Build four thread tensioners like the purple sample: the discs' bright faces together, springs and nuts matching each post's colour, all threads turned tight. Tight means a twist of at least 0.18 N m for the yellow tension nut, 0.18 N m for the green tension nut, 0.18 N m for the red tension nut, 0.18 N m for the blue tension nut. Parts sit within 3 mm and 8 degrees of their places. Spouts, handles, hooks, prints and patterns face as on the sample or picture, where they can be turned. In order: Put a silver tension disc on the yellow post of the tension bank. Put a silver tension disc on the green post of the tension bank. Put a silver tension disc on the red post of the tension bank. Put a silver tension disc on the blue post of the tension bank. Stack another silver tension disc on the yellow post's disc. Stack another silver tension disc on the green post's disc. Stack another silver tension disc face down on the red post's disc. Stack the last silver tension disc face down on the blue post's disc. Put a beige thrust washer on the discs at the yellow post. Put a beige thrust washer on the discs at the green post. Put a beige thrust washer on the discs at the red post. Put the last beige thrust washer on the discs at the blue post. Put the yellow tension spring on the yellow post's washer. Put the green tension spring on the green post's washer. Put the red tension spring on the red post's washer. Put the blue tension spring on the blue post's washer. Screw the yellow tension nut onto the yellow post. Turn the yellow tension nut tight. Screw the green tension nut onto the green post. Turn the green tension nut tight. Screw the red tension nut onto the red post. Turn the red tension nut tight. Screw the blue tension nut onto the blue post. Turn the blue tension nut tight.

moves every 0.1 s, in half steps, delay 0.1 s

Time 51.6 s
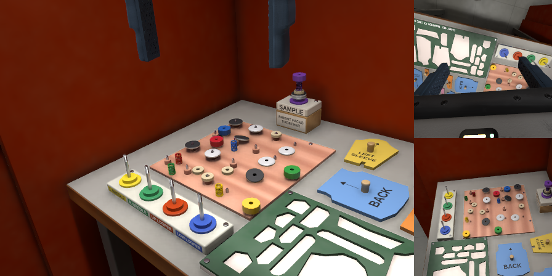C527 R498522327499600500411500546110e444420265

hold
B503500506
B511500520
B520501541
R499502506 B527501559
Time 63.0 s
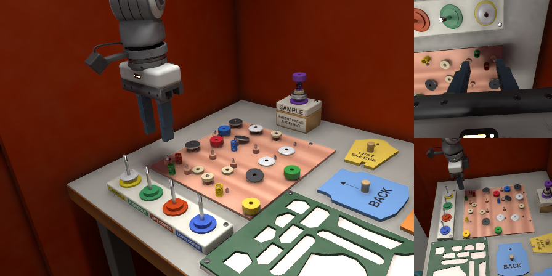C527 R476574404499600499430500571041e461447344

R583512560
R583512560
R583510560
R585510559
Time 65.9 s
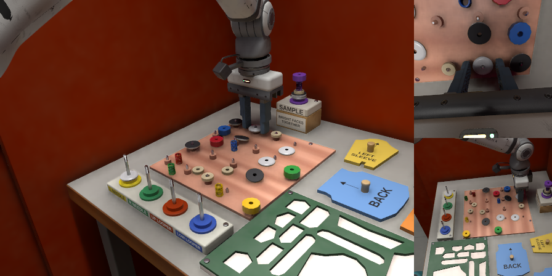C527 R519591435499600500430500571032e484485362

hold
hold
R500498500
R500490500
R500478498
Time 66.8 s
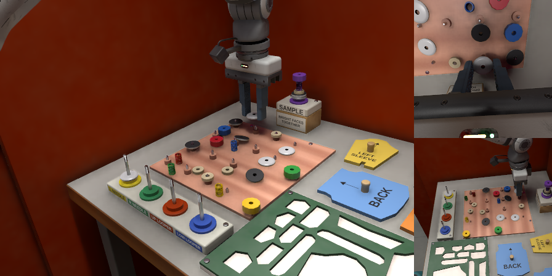C527 R516580431499600500430499571031e482474358

R438466432
R435480428
R433490428
R433492427
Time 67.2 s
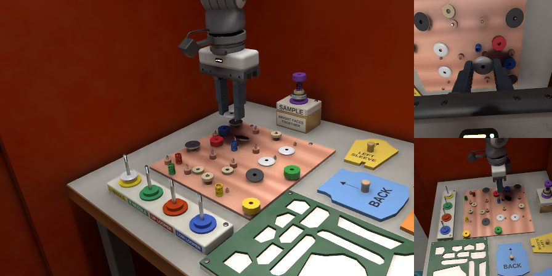C527 R502575416499600500430500571031e474457350

R432492425
R432492425
R433492427
R433492428
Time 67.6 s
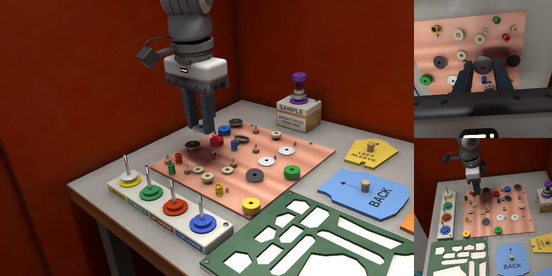C527 R487573400500600500430500571031e466445341

R435494426
R435494428
R441498435
R449504445
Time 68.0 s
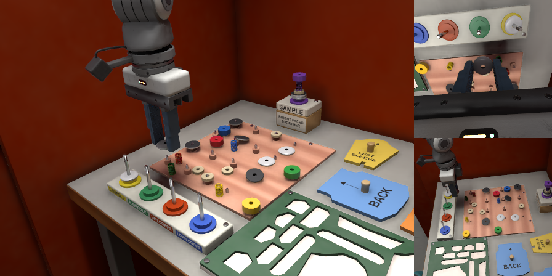C527 R473572384500600500430500571031e459437332

R468510464
R486514483
R495510495
hold
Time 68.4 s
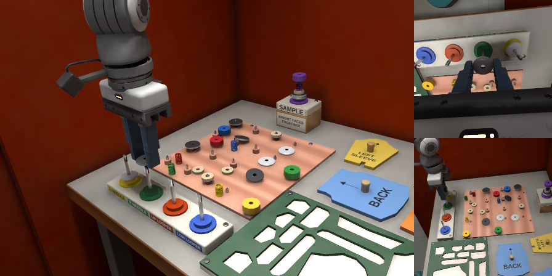C527 R469575379499600500430500571031e457437332

R500500500
hold
hold
R500502500
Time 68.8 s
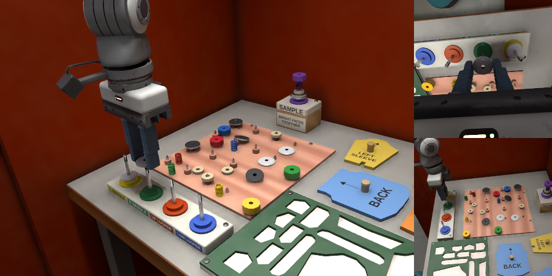C527 R469575379499600500430500571031e457437332

R500506500
R500508500
R500510500
R500510498
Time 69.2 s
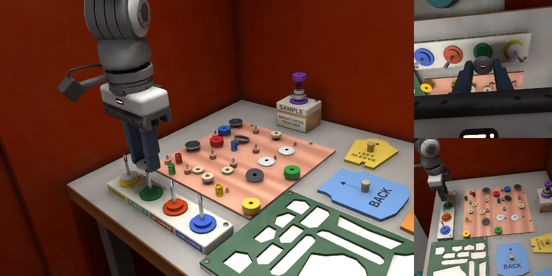C527 R469576379499600500430500571031e457438333

R500510498
R500510500
R500512500
R500512500
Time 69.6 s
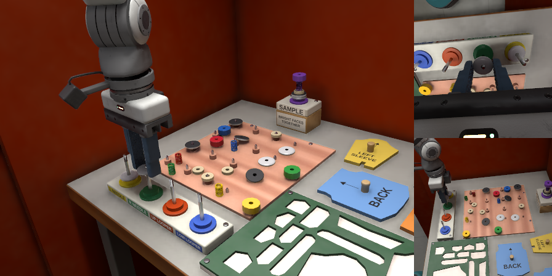C527 R469579379499600500430500571031e458439335

R500510500
R500510500
R500510500
R500510500
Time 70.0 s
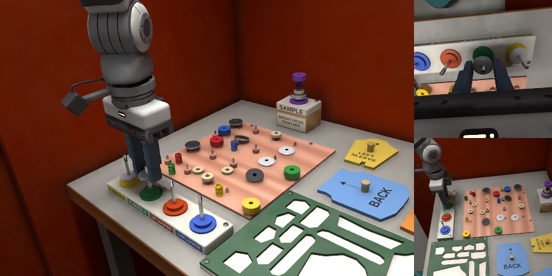C527 R469581379499600500430500571031e458440337

R500510500
R500510500
R500510500
R500510500
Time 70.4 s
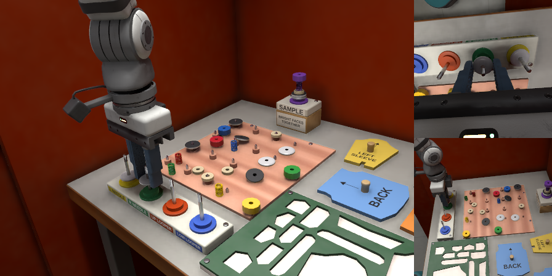C527 R469584379499600500430500571031e459442338

R500512500
R500512500
R500510500
R500508498
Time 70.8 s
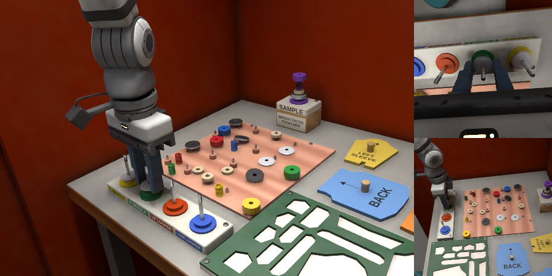C527 R469586379499600500430500571031e459443340

R500510498
hold
hold
hold
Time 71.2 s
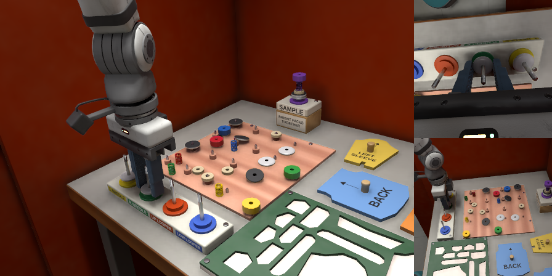C527 R469588379499600500430500571031e459444341

R500500500500500500510
hold
hold
hold
R500492500
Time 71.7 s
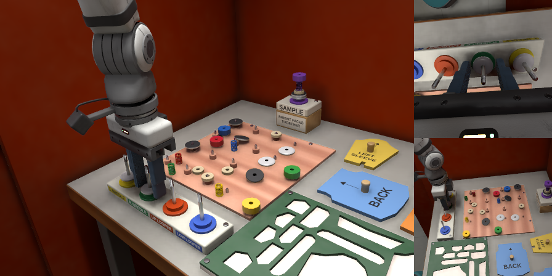C527 R469588379499600500430500571041e459444341

R500482500
R502460500
R506436501
R527434511
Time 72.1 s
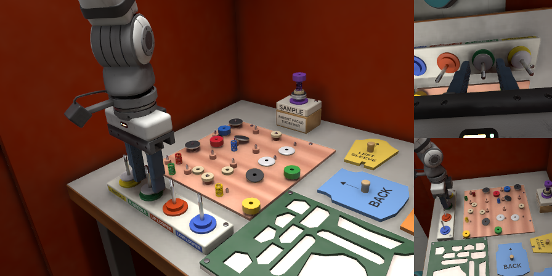C527 R469581379499600500430500571041e458439335

R563458527
R589488542
R598506546
R598512544
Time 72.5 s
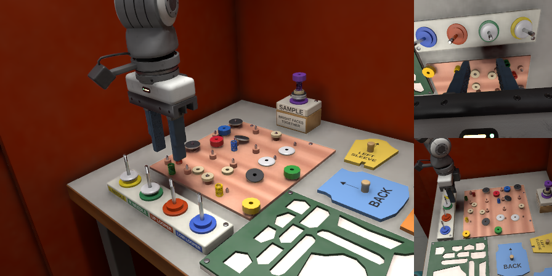C527 R483574386499600500430499571041e466441335

R597514542
R597516542
R596516545
R591520542
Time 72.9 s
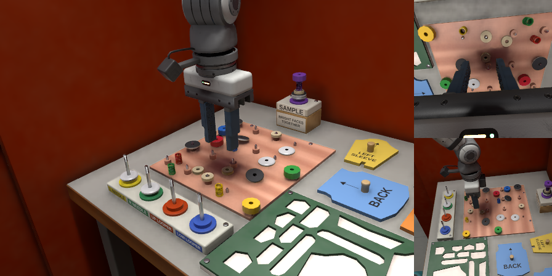C527 R505577395499600500430499571041e478451341

R579526536
R556530525
R527530513
R509520504
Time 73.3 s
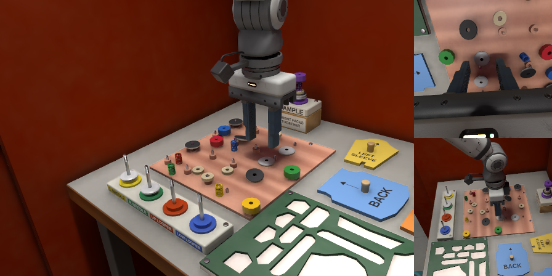C527 R520583402499600499430499571041e486460346

hold
R500502500
hold
hold
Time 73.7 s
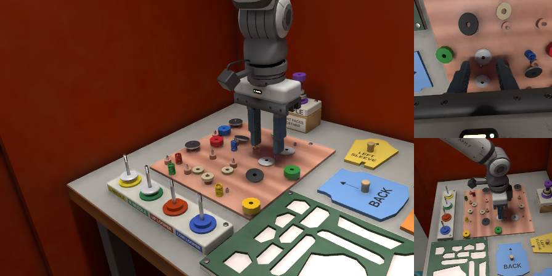C527 R520585402499600500430499571041e486461347

R498504498
R498512498
R500524500
R500530500
